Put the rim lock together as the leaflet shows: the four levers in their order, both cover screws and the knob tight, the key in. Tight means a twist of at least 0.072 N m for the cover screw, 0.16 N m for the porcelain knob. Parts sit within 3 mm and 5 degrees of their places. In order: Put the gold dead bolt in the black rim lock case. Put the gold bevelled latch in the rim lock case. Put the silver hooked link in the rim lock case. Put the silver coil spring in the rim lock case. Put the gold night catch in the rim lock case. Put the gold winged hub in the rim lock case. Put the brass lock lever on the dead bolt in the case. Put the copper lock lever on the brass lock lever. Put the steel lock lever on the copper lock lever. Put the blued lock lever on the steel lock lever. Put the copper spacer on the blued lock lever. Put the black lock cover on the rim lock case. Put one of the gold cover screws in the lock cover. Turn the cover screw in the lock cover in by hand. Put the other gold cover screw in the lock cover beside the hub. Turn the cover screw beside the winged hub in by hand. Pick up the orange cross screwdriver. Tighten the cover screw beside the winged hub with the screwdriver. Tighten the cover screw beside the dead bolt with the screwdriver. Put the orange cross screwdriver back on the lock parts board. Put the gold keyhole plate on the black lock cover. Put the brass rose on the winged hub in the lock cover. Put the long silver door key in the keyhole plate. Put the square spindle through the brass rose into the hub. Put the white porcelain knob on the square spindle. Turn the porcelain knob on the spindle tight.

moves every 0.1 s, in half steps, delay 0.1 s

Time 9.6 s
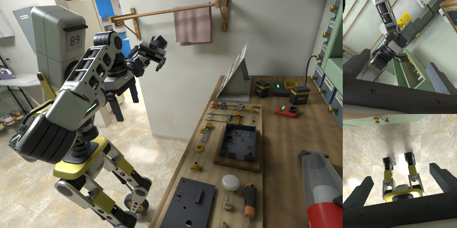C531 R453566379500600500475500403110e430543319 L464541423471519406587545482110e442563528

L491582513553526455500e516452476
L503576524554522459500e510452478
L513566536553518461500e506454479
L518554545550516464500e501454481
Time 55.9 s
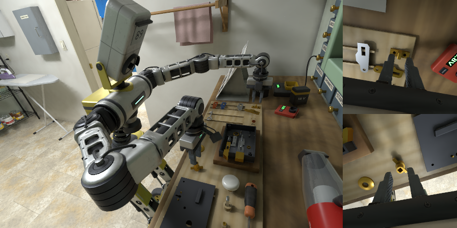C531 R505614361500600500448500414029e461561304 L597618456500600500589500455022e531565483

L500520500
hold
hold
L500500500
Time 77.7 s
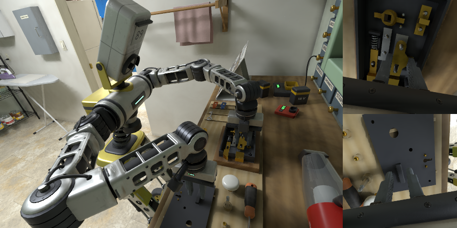C531 R502615329500600500408500539026e439564294 L552616378500600500591500459029e526561445

L500510500
L500510500
hold
hold
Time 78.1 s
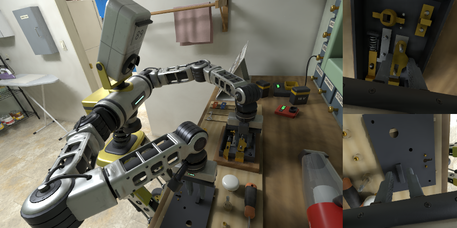C531 R502615329500600500408500539026e439564294 L552618378500600500591500459029e526562445

L500502500500500500515
L500502500500500500506
hold
hold
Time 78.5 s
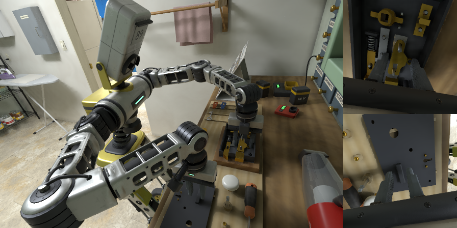C531 R502615329500600500408500539026e439564294 L553618377501600500591499459041e526562445

L499500503
L500484504
L500464511
L497448537
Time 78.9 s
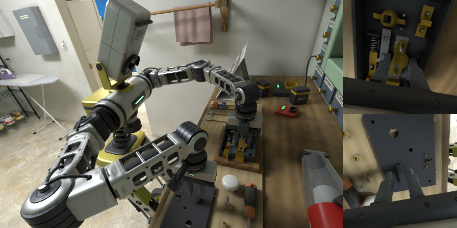C531 R502615329500600500408500539026e439564294 L552617378500600500591500459035e526561446

L495446569e514460574
L494466599e516468606
L491488615501498502503
L492500621
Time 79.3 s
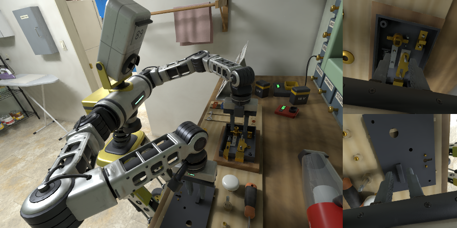C531 R502615329500600500408500539026e439564294 L551607389501600500591499459035e528554461

L490500624
L490500624
L490500624
L490502624
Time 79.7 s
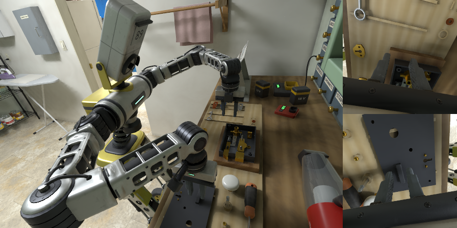C531 R502615329500600500408500539026e439564294 L549607418500600500591499460038e528555488

L490502624501498502500e457512605
L492502623e448514602
L492506621e441520596
L492526621e436530589
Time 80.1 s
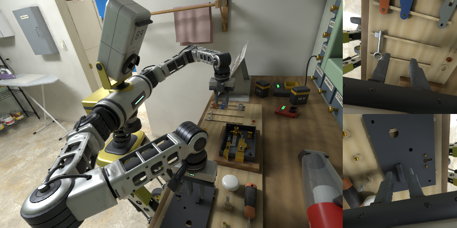C531 R502615329500600500408500539026e439564294 L547607445500600499592500460038e518557512

L491544613
L493544586
L496534555
L499518526
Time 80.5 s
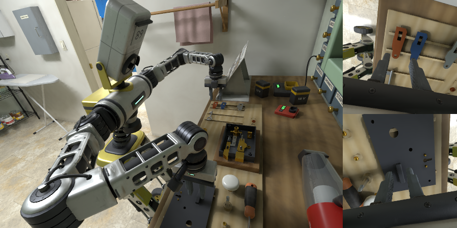C531 R502615329500600500408500539026e439564294 L546614469500600499592500460038e505565528

hold
hold
L500500500
hold
L500506500500498500500
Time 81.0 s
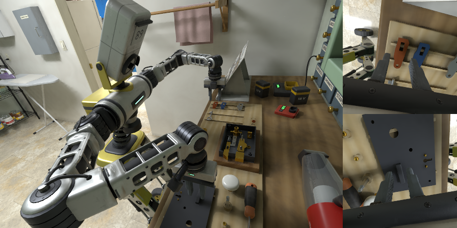C531 R502615329500600500408500539026e439564294 L546616472500600500592500460038e503566530

L499516498
L499528498
L500534500
L500528500
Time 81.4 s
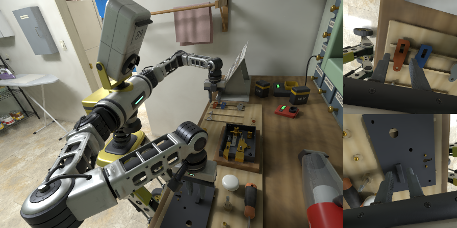C531 R502615329500600500408500539026e439564294 L546621472500600500592500461038e503567530

L500518500501500497500
L500510500
L500504500500500500500
L500500500
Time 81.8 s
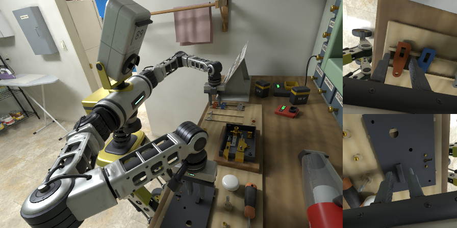C531 R502615329500600500408500539026e439564294 L545625472501600500592500461038e503568530

L500498500500500500462
hold
hold
hold
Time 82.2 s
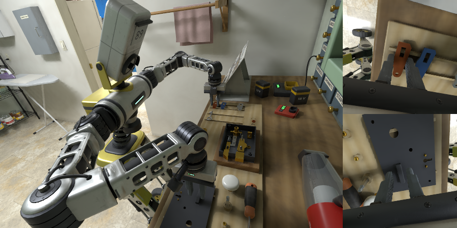C531 R502615329500600500408500539026e439564294 L545624472500600500592500461023e503568530

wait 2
L501482491500492500500
L500460478500480500500
L503434452500456500500
L505420425500430500500e547456449
